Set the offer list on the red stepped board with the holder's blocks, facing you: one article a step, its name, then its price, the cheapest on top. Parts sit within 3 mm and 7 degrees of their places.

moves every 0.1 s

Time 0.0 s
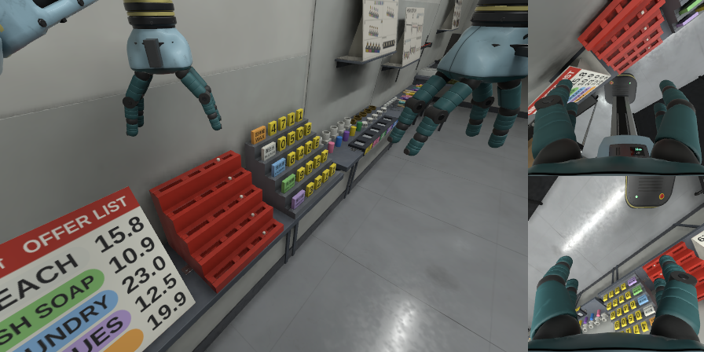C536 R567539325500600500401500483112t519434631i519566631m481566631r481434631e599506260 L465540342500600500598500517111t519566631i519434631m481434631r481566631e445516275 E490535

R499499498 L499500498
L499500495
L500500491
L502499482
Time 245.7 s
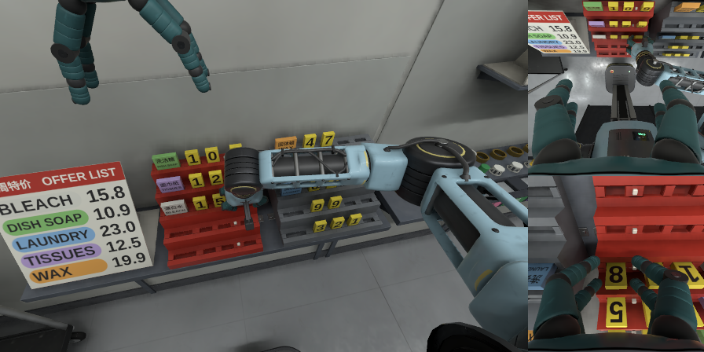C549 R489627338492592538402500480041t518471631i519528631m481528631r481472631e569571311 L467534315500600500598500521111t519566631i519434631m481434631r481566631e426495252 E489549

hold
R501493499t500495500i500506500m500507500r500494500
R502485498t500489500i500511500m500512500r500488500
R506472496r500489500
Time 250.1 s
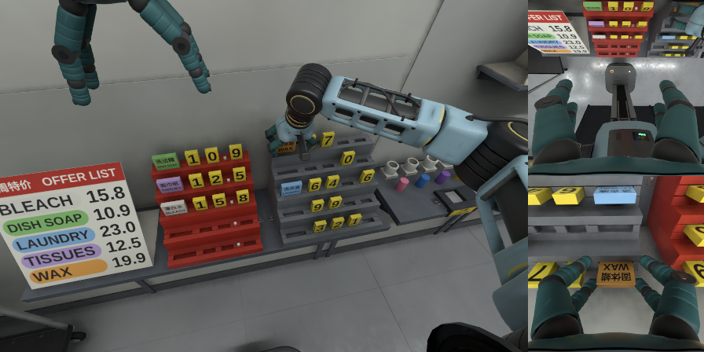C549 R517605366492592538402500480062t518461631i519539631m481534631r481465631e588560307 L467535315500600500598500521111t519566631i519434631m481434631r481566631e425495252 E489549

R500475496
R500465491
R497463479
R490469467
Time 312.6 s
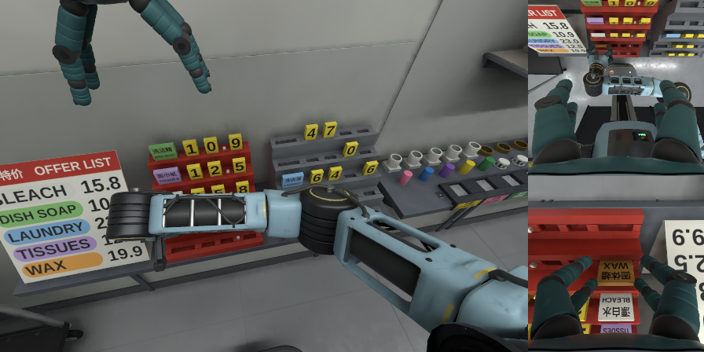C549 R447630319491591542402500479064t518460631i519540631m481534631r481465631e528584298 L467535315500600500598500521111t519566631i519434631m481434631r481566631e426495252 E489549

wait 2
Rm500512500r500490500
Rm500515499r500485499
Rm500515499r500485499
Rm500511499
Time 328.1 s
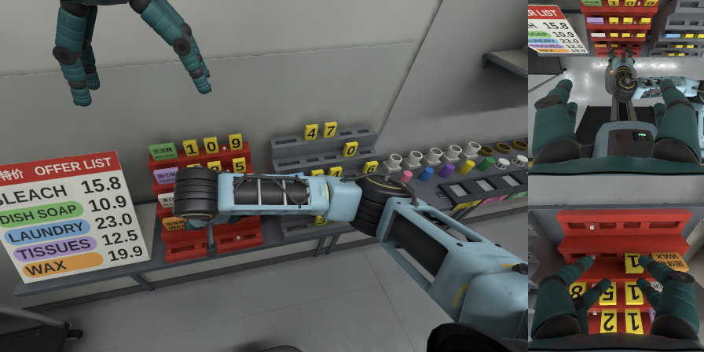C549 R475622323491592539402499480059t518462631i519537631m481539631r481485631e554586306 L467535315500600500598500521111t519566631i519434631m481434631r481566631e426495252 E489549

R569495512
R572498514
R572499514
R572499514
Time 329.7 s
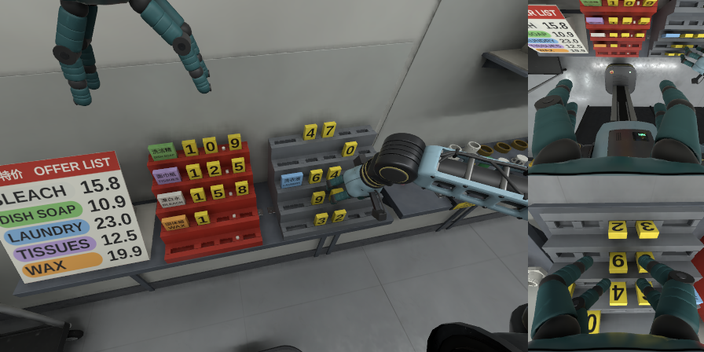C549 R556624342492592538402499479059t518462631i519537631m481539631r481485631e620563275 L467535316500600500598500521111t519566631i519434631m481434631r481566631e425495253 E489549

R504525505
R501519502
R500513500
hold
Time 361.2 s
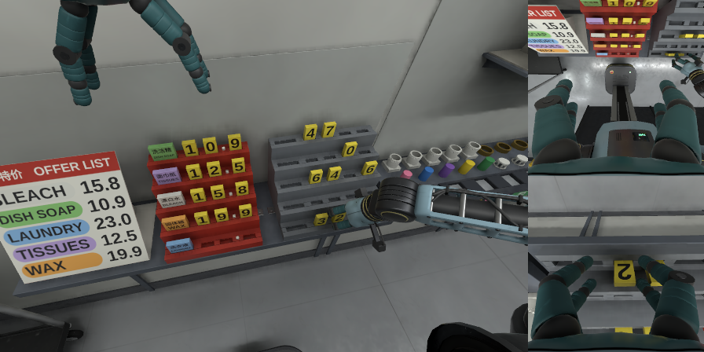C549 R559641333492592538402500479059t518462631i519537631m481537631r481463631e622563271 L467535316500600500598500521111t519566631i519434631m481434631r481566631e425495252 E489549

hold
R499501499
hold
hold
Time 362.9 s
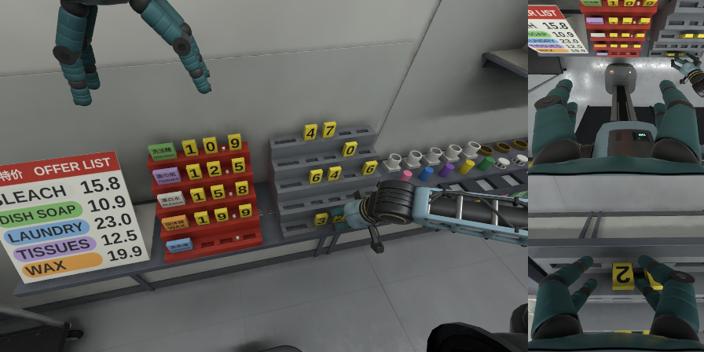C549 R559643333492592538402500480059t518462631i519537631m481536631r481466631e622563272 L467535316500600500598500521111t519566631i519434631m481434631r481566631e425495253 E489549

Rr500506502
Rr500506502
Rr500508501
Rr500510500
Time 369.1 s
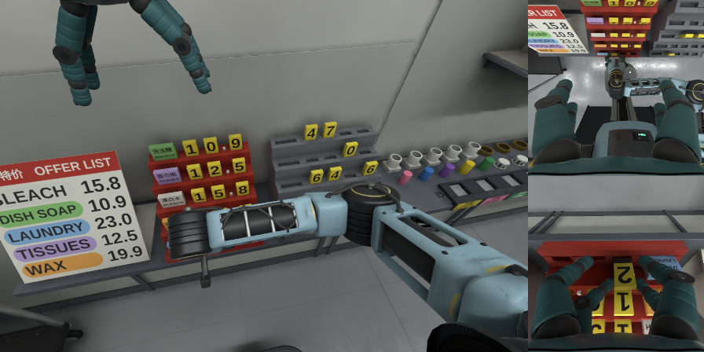C549 R468639314492592538402500480059t518462631i519537631m481535631r481491632e548589304 L467535315500600500598500521111t519566631i519434631m481434631r481566631e426495252 E489549

R500507499
R501507499
R501507499
R501507499
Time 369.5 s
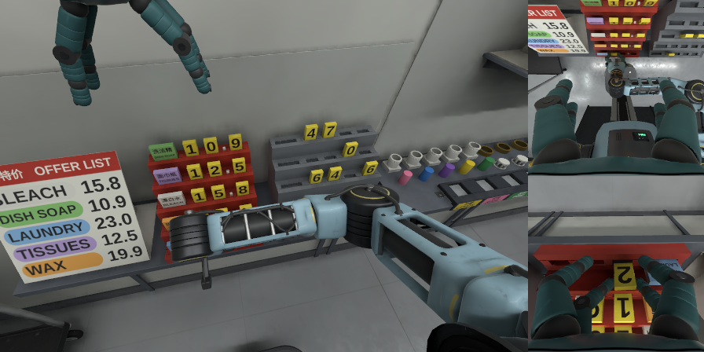C549 R468641314492592538402500480059t518462631i519537631m481535631r481491632e548590303 L467535315500600500598500521111t519566631i519434631m481434631r481566631e426495252 E489549

R501507499
R500505499
R500503499
hold
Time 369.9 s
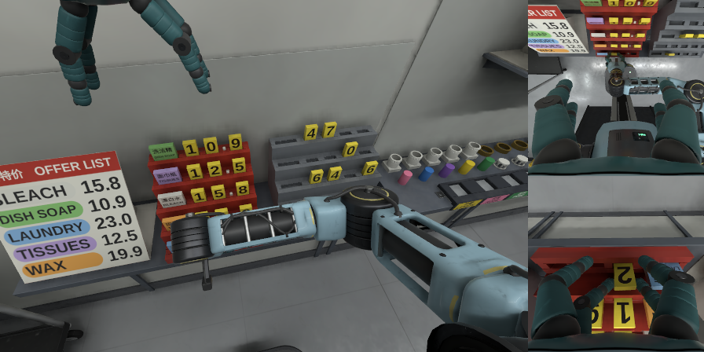C549 R468643313492592538402500480059t518462631i519537631m481535631r481491632e548590303 L467535315500600500598500521111t519566631i519434631m481434631r481566631e426495252 E489549

hold
Rm500505500r500492500
Rm500507500r500494499
Rm500510500r500494499
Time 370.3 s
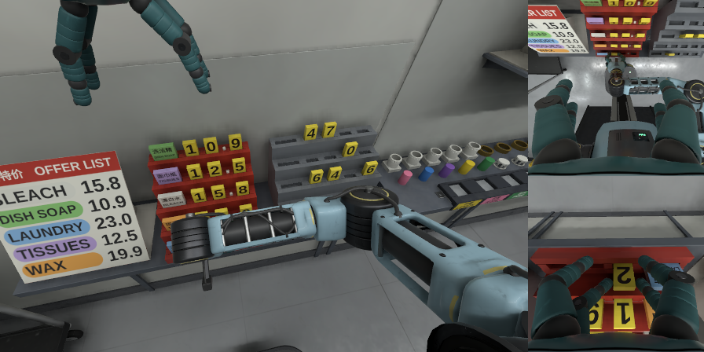C549 R468643313492592538402500480059t518462631i519537631m481538631r481487631e548590303 L467535315500600500598500521111t519566631i519434631m481434631r481566631e426495252 E489549

Rm500505500r500495499
Rm500501500r500498500
Rm500498500r500500501
Rm500495499
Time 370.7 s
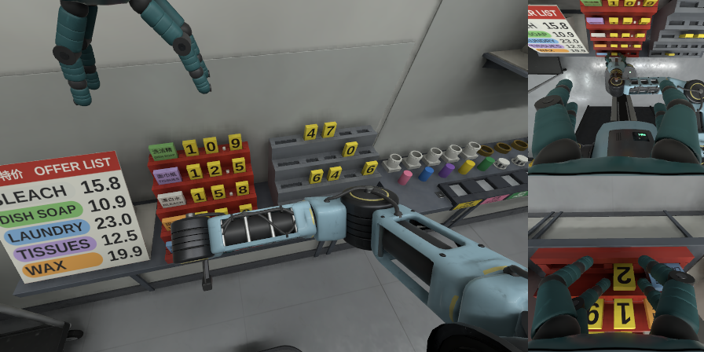C549 R468643313492592538402500480059t518462631i519537631m481540631r481484631e548590303 L467535315500600500598500521111t519566631i519434631m481434631r481566631e426495252 E489549

Rm500494499
Rm500498500r500501500
Rm500501500
hold
Rm500502500
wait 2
R501493499
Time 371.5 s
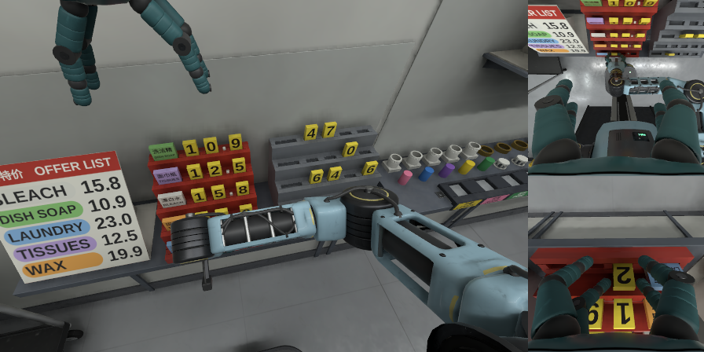C549 R468643313492592538402500480059t518462631i519537631m481538631r481485631e548590303 L467535315500600500598500521111t519566631i519434631m481434631r481566631e426495252 E489549

R502485498
R507474494
R515468491
R531472494
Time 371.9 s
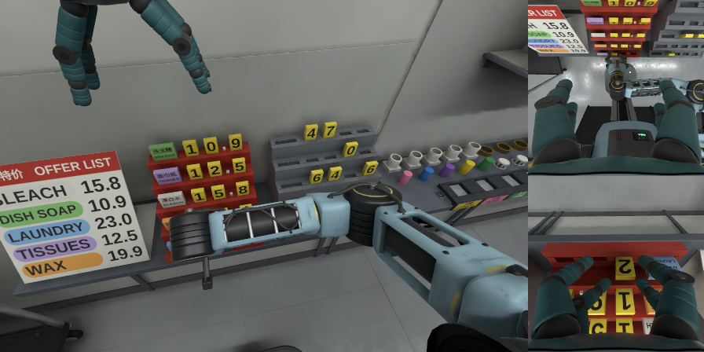C549 R470636312492592538402500479059t518462631i519537631m481538631r481485631e550589304 L467535315500600500598500521111t519566631i519434631m481434631r481566631e426495252 E489549

R547481501
R560490507
R568496512e568490500
R571498513
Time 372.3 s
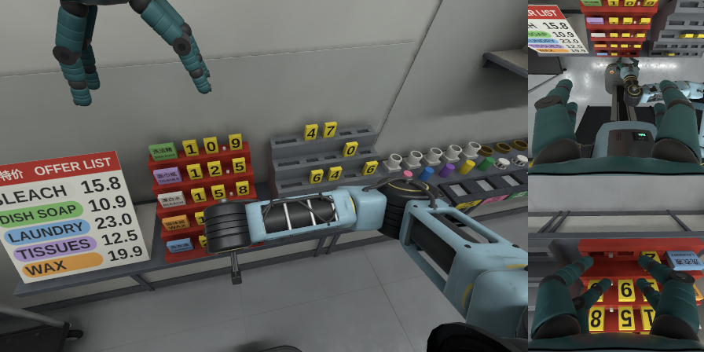C549 R486632314491592538402499479059t518462631i519537631m481538631r481485631e566587306 L467535315500600500598500521111t519566631i519434631m481434631r481566631e426495252 E489549

R572499514
R572499514
R572500513
R571499514
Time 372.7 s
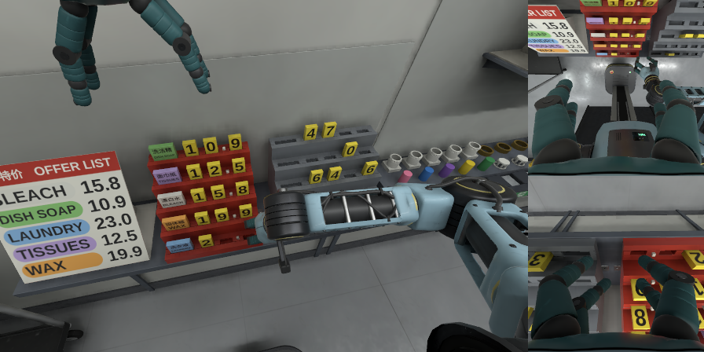C549 R509631319491592538402499479059t518462631i519537631m481538631r481485631e590582300 L467535315500600500598500521111t519566631i519434631m481434631r481566631e425495252 E489549

R571499514
R569499514
R567499513
R562501513
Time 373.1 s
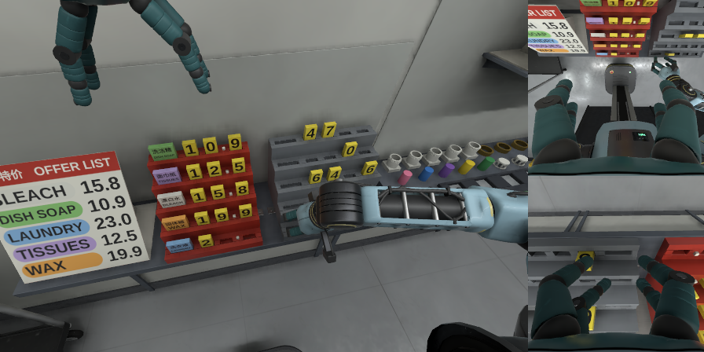C549 R531632324491592538402499479059t518462631i519537631m481538631r481485631e610573288 L467535315500600500598500521111t519566631i519434631m481434631r481566631e425495252 E489549

R554505514
R539513514
R523522512
R511526509
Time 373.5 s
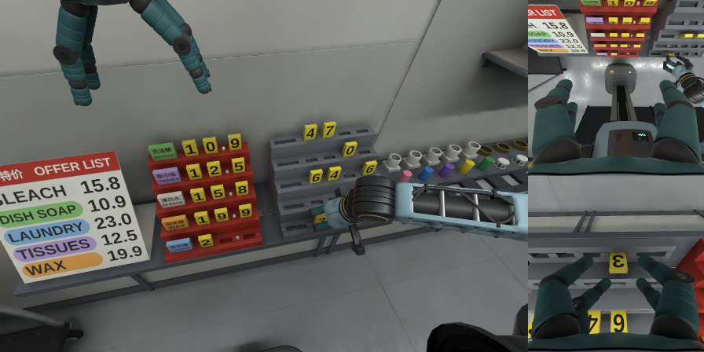C549 R545635328492592538402500479059t518462631i519537631m481538631r481485631e618567278 L467535316500600500598500521111t519566631i519434631m481434631r481566631e425495253 E489549

R503524505
R500518502
R500512500
R500507499
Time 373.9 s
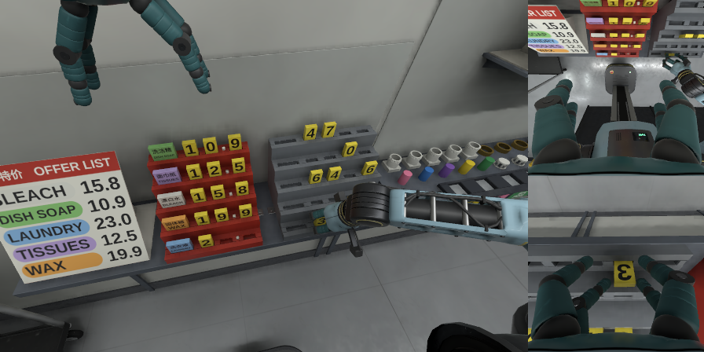C549 R546642330492592538402500480059t518462631i519537631m481538631r481485631e617569279 L467535315500600500598500521111t519566631i519434631m481434631r481566631e425495253 E489549

hold
hold
hold
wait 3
R498499498
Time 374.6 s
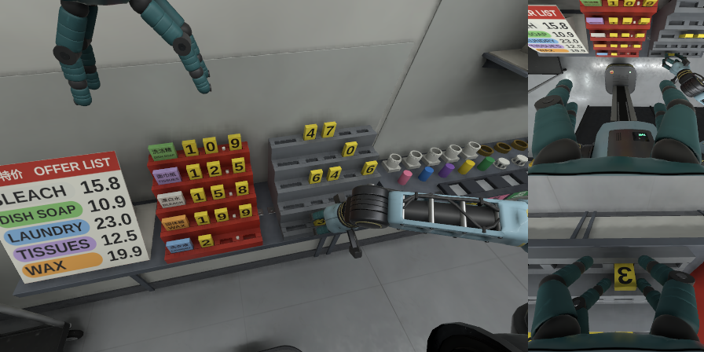C549 R546643330492592538402500480059t518462631i519537631m481538631r481485631e617569279 L467535315500600500598500521111t519566631i519434631m481434631r481566631e425495253 E489549

hold
R498499499
hold
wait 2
Rm500495500r500507500
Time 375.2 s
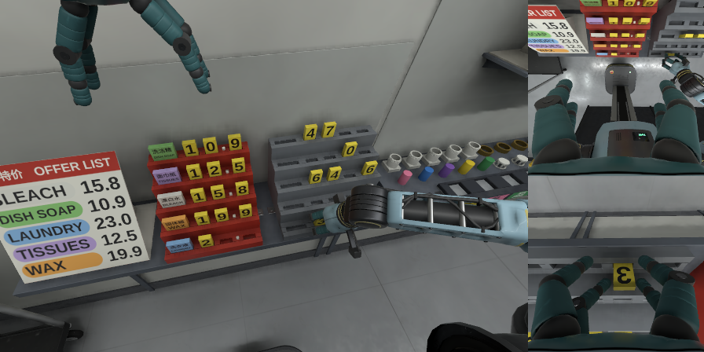C549 R546643330492592538402500480059t518462631i519537631m481538631r481485631e617569279 L467535315500600500598500521111t519566631i519434631m481434631r481566631e425495253 E489549

hold
Rm500495500
Rr500504499
Rm500495500r500505498
Rm500492500r500507497
Rm500490500r500509497
Rm500489499r500510496
Rm500487499r500512496
Rm500486498r500513495
hold
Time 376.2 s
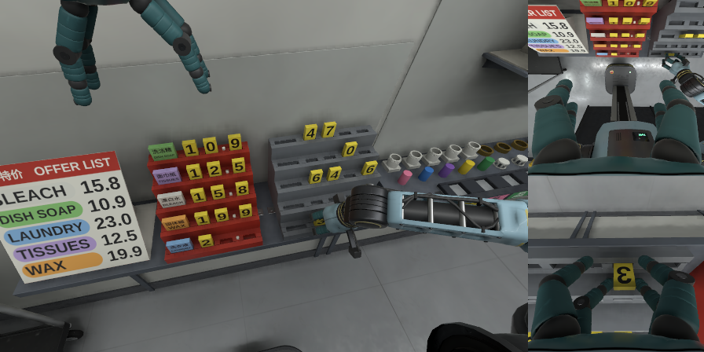C549 R546643330492592538402500480059t518462631i519537631m481534632r481490632e617569279 L467535316500600500598500521111t519566631i519434631m481434631r481566631e425495253 E489549

hold
R499494499
R500488498
R500475496
R500466492
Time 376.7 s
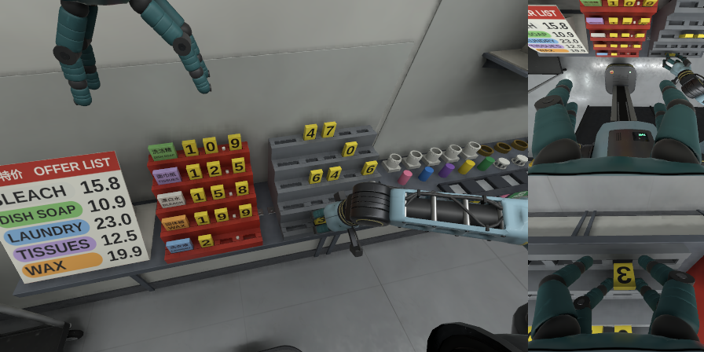C549 R546640330492592538402500480059t518462631i519537631m481534632r481491632e617568278 L467535315500600500598500521111t519566631i519434631m481434631r481566631e425495253 E489549

R496461482
R487462474
R470473472e490502517
R453484475
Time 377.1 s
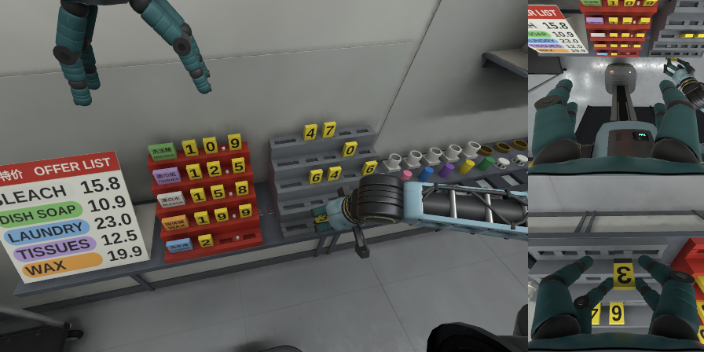C549 R543628324492592538402500480059t518462631i519537631m481534632r481491632e618565278 L467535316500600500598500521111t519566631i519434631m481434631r481566631e425495253 E489549

R439493480
R433498483
R430499484
R429499483
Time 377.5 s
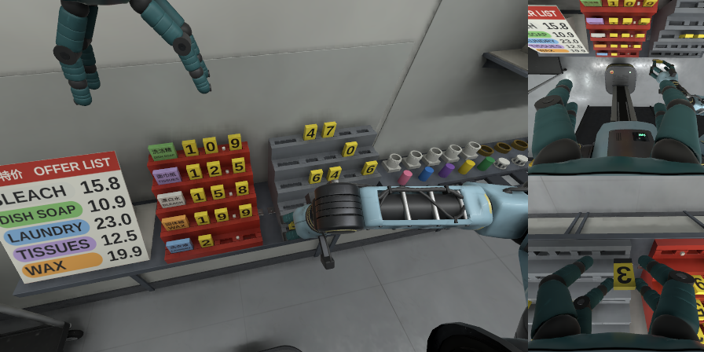C549 R523627318492592538402500480059t518462631i519537631m481534632r481491632e603575294 L467535316500600500598500521111t519566631i519434631m481434631r481566631e425495252 E489549

R429499483
R429500483
R429500484
R431501486e426512516
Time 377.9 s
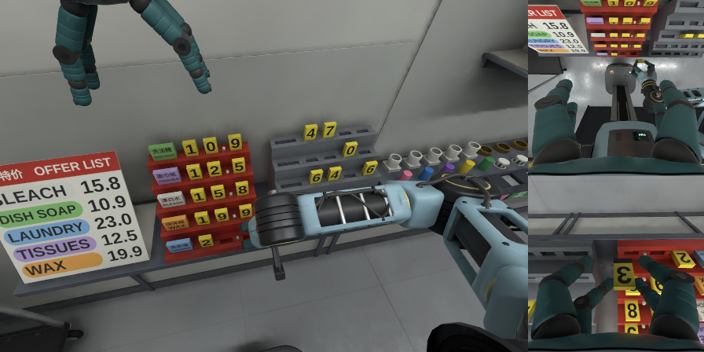C549 R500627313493592538402501480059t518462631i519537631m481534632r481491632e579583304 L467535315500600500598500521111t519566631i519434631m481434631r481566631e426495253 E489549

R438507494e437508509
R448514504e450505504
R464522511
R479526513
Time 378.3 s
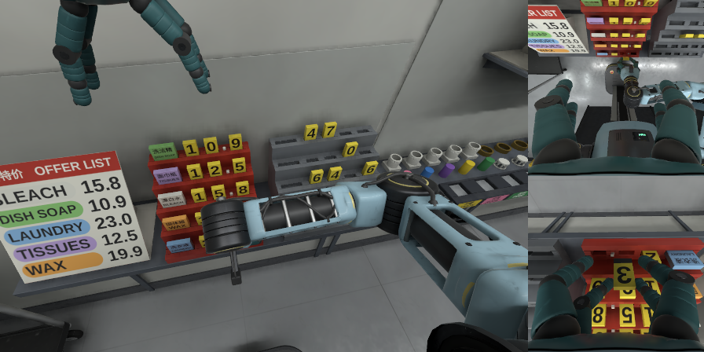C549 R483631313493592538402501480059t518462631i519537631m481534632r481491632e561586307 L467535315500600500598500521111t519566631i519434631m481434631r481566631e426495252 E489549

R491523511
R497518507
R500511503
hold
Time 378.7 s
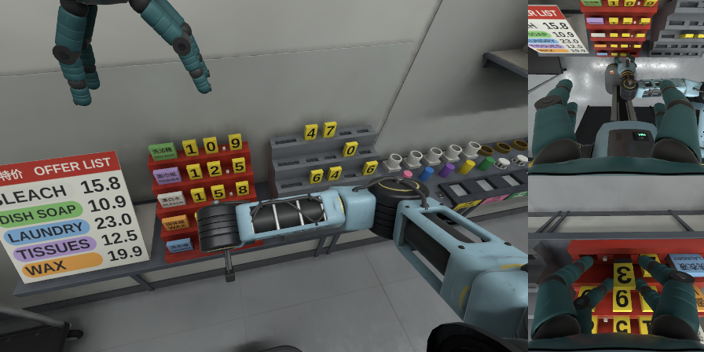C549 R480637316493592538402500480059t518462631i519537631m481534632r481491632e559587306 L467535315500600500598500521111t519566631i519434631m481434631r481566631e426495252 E489549

hold
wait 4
R501500499
hold
hold
